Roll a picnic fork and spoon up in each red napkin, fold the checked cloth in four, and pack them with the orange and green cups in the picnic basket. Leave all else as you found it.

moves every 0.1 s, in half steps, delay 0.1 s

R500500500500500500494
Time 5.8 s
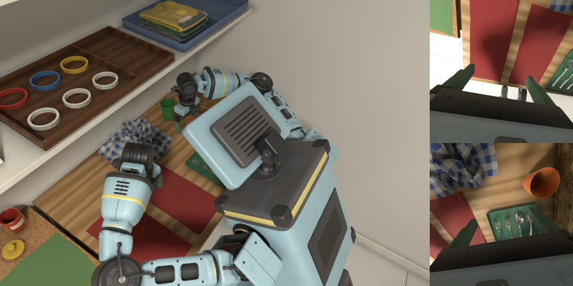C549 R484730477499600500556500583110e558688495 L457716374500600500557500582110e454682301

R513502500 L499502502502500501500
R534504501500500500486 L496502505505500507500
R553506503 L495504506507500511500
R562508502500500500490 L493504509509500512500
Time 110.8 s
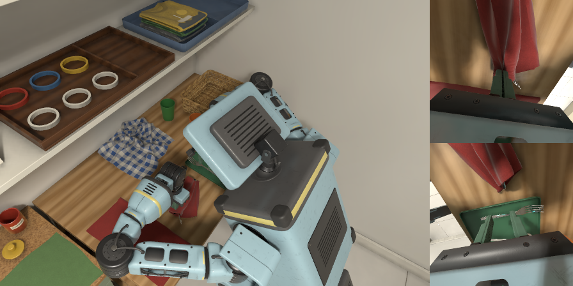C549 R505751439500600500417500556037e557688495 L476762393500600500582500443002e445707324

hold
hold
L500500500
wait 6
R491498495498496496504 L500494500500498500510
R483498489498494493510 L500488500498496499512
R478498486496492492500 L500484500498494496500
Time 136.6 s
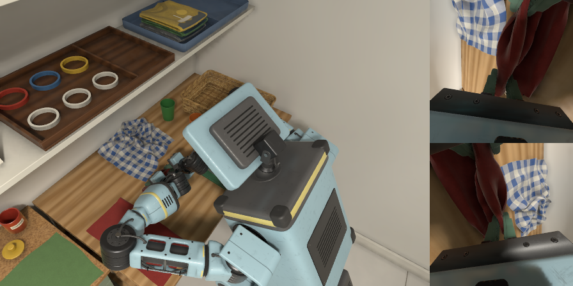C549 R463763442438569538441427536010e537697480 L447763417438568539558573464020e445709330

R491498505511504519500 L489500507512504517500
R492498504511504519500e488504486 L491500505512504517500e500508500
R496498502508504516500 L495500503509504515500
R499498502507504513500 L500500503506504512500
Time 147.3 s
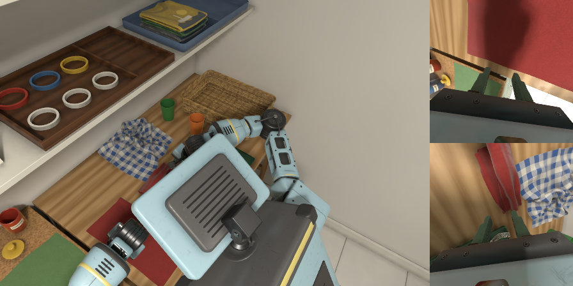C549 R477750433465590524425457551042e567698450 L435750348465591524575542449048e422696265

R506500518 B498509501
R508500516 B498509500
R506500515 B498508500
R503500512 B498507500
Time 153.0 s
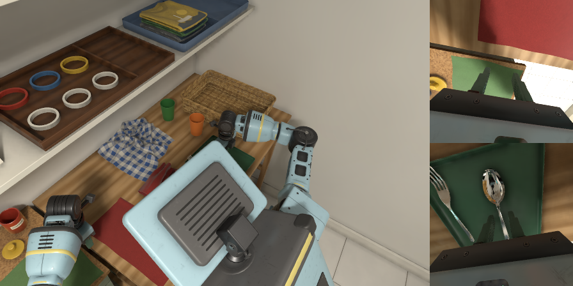C549 R526765465500600500556500583029e599709439 L406745349499600500582500443048e421697274

R497516498499498502500
R498514499 L500500500
hold
hold
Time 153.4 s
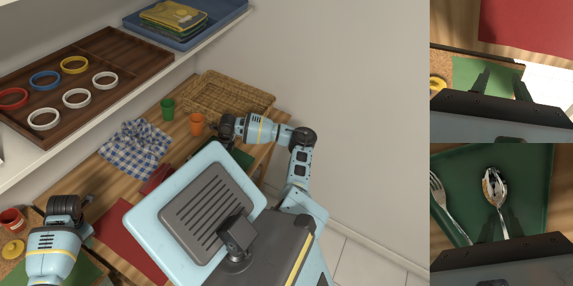C549 R526769465500600500555500583029e599710439 L406745349499600500582501443048e421697274

hold
R498500499500500500484
hold
R500500500
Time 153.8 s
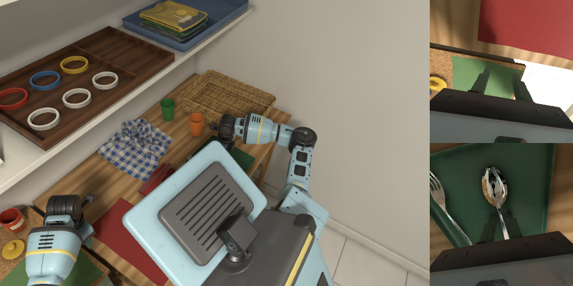C549 R526769464499600500555500583017e599710439 L406745349499600500582501443048e421697274

hold
R500500500500500500486
hold
hold
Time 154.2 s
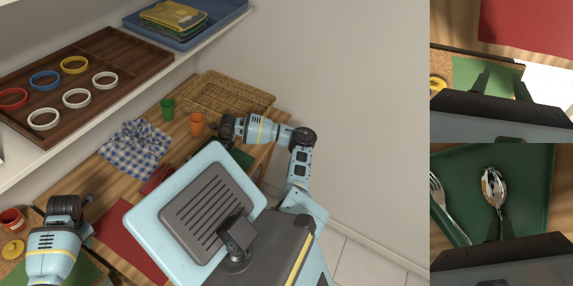C549 R526769464500600500555500583006e599710439 L406745349499600500582501443048e421697274

hold
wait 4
R500476500
R498450499 L498500499
R497442498
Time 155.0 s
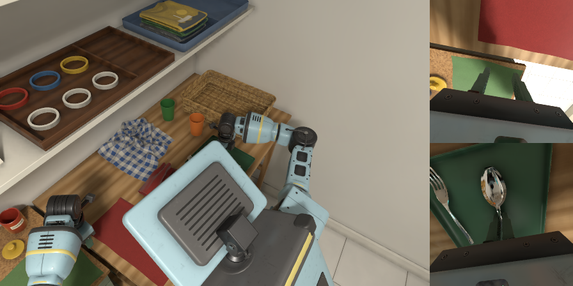C549 R526766464499600500555500583006e599710439 L406745349499600500582501443048e421697274

R494446498 L497498498
R491456495498494499500 L497498498
R486468489498486499500 L497498498
R474474477501478498500 L497498498
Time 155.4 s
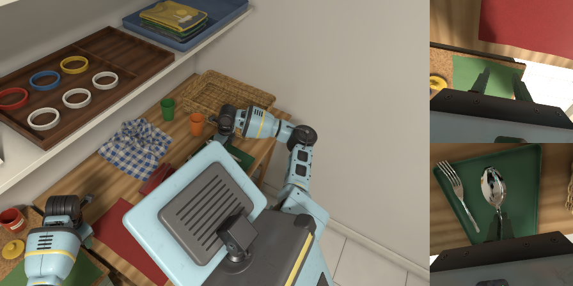C549 R524755463500600499552501585006e598708439 L406745349499600500582501443048e421697274

R461476465500474500500
R450480451500474500500e464480507 L498498496
R442482442500474500500 L498498496
R431482433500470500500 L497498498
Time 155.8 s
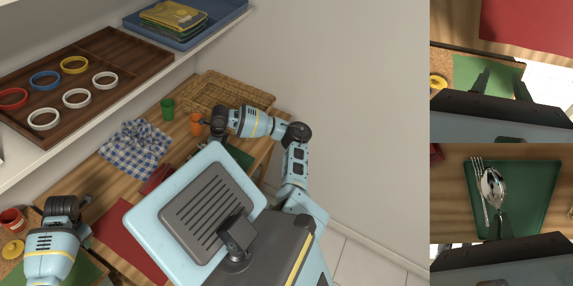C549 R515750455500600500535500594006e592705441 L405744348499600500582501443048e421697274

R427488428500470500500 L497498498
R427492428500470500500e432480505 L497498498
R427494431499470502500e428480502 L498498496
R431496436499468502500e430482499 L497498495
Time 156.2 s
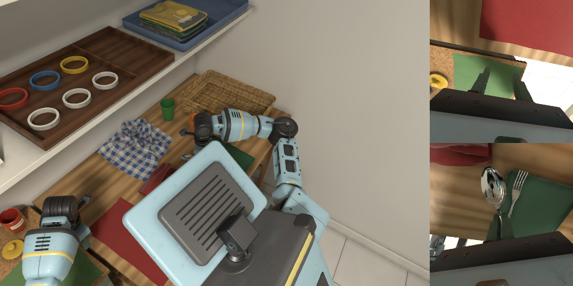C549 R501748441501600500516500599006e578701443 L405744347499600500582501443048e421696273

R436500440500468500500 L495498496
R434500441500468500500 L497496498
R434500441499468502500 L497498498
R434500441499468502500 L497498498
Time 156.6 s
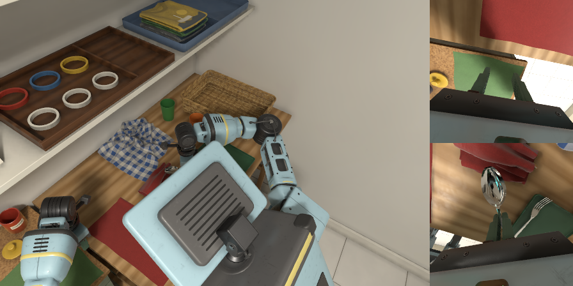C549 R484747425501600500488500599006e561697442 L404743347499600500582501443048e421696272

R434500441500466500500e426488481 L497498498
R436500442500468500500e427488476 L497498498
R436500442499468502500e431492474 L497498495
R438500444499468502500 L498498496
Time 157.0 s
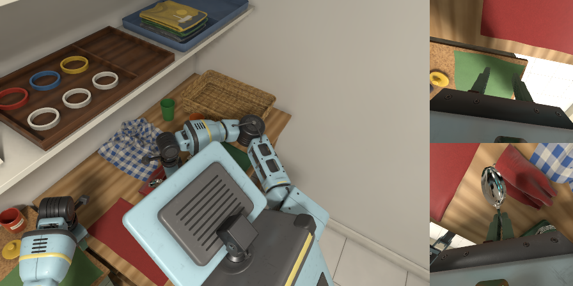C549 R470747412501600500463500593006e545696437 L403743346499600500582500443048e421696272

R439498445500470500500 L497498498
R439502448500472500500 L497500498
R441502449499474502500 L495498496
R441508449499476502500 L497496498
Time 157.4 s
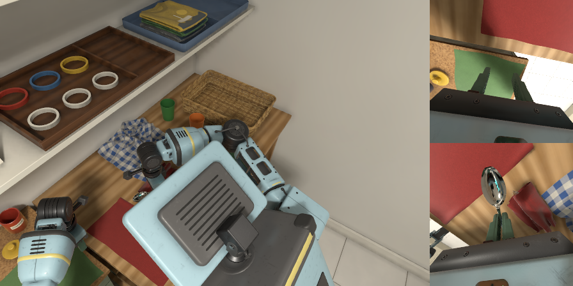C549 R456747400501600500443500582006e529696430 L402742345499600500582500443048e421696272

R443514450502478501500e440506456 L498496496
R446520453502480501500e448504457 L498498496
R449524455499482502500e448512457 L497498498
R449528458499482502500e453518456 L498498499
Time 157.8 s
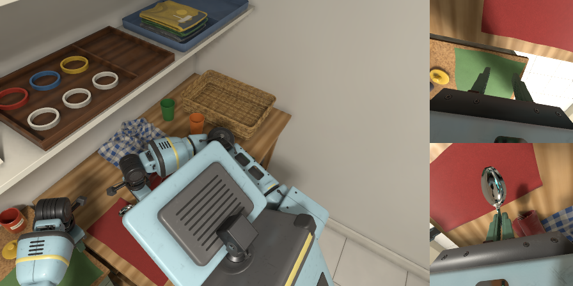C549 R444751389500600501430500572006e516697421 L402742344499600500582501443048e421696271

R454532461500484500500e456518456 L498500499
R456530463500484500500 L497500498
R459528465499486502500 L497498498
R463526469499486502500
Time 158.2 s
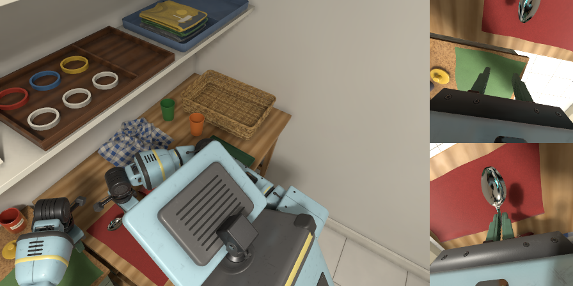C549 R434758380501600500422501562006e506701410 L401741344499600500582501443048e421696271

R470524474502488501500 L498498499
R482514484502494501500
R494504495
hold
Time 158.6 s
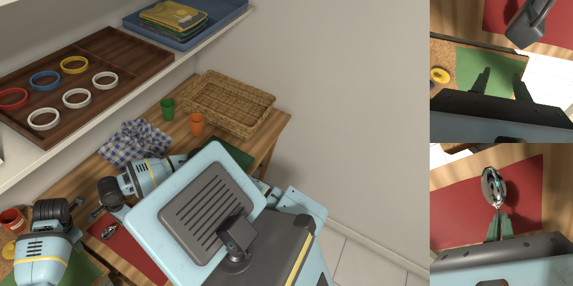C549 R428762376500600501418500557006e500705403 L401741344499600500582501443048e421696270

hold
R499508502
R498516503
R496518502
